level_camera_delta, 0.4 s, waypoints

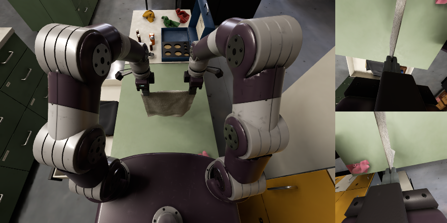R 114 561 431, 0 100 1, -1 -1 100, 4. L -100 561 425, 1 100 1, 3 1 -100, 5. Base. Head 0 60. Camera 1023, 0 87 50, 100 0 0

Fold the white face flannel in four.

R499497502500497500498 L495497499500499501495
